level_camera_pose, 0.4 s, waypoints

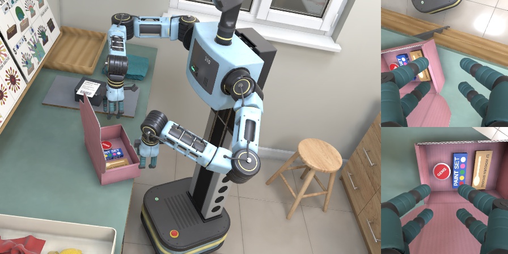R -145 956 1155, -5 100 -2, 43 0 -90, 33, tips 19 -25 131, 19 24 131, -19 24 131, -19 -24 131. L 8 965 933, -6 97 25, 20 25 -95, 38, tips 18 27 131, 19 -27 131, -19 -27 131, -19 27 131. Base. Camera 1960, 11 64 76, 98 -18 0
R464739539495600498543500410033t500500500i500500500m500500500r500500500 L502741483494597525520525405038t500500500i500500500m500500500r500500500 B500500500

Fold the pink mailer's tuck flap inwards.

R463732538498600500596502474034r500499500 L493756497489599500540504409034t500498500i500502501m500501500r500498500
